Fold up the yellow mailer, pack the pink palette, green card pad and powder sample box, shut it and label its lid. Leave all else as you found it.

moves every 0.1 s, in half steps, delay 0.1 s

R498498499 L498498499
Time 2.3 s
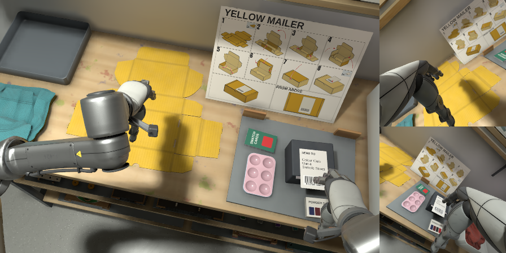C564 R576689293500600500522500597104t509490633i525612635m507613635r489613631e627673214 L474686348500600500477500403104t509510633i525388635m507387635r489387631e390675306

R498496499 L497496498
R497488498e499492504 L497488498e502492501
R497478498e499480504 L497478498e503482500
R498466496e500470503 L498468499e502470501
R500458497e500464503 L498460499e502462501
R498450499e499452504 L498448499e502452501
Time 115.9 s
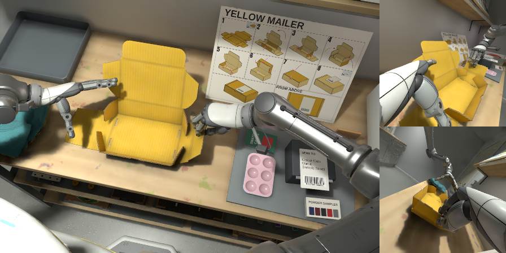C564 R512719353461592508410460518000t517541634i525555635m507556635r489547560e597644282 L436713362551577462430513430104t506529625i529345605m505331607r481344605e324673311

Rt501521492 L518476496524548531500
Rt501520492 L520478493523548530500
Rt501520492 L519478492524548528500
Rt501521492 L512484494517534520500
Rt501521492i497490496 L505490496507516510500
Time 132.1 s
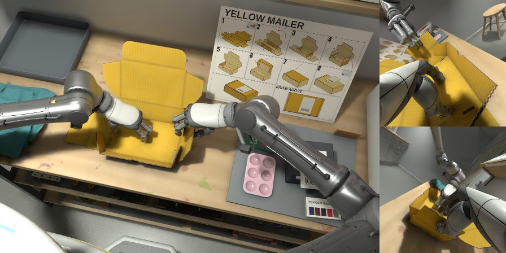C564 R499715351465594507408465517029t515528634i526572635m506572635r489544572e592663278 L459739360501600500402501518066t512491633i526408635m507410635r489456570e354680334

R433494512500488500500
R434504511500480500500t500502500
R438520509
R448528509e466524532
R469522504t500503500e481512518
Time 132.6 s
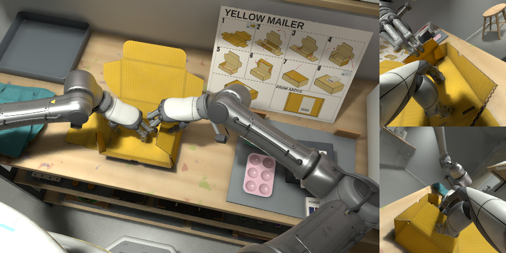C564 R484717354465594503407465508029t515527634i526573635m506572635r489544572e584668288 L459739360501600500402501518066t512491633i526408635m507410635r489456570e354680334

Re492506507
hold
Rt501504499
L495520496
L494504498
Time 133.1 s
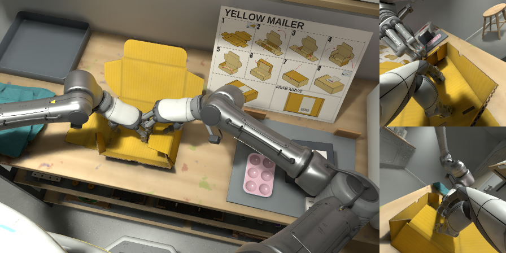C564 R482718354465594503407465508028t515529634i526573635m506572635r489544572e582669291 L459739360501600500402501518066t512491633i526408635m507410635r489456570e354680334

L491484498
L484450498
L477418500t500501500m500499500r500500501
Rt500498501 L470406500499500502500
L472424501497498500500
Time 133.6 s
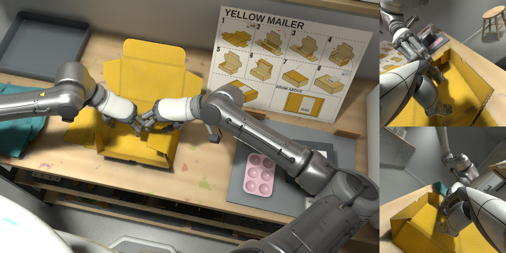C564 R482718354465594503407465508025t516532633i526573635m506572635r489544572e582669291 L455727360500600501402500518065t512490634i526408636m507408635r489456571e350676335

Rt499497501 L484462501
hold
Rt499496500
R500498497 L500498497500500500500
Rt499495501
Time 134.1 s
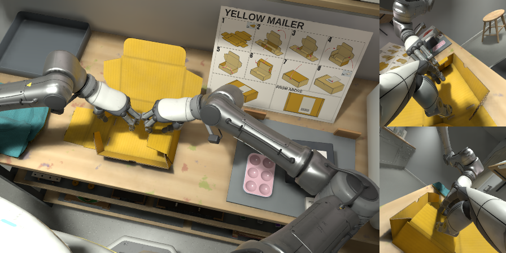C564 R481718354465594503407465508026t515530634i526573635m506572635r489544572e582669291 L452720360500600499402500518066t512490634i526408636m507408635r489456571e346670337

hold
hold
hold
R504508498t499497500 L483488502492490501500
R504510498 L466476505483478502500
R504508498t499496501 L455468506480474503500
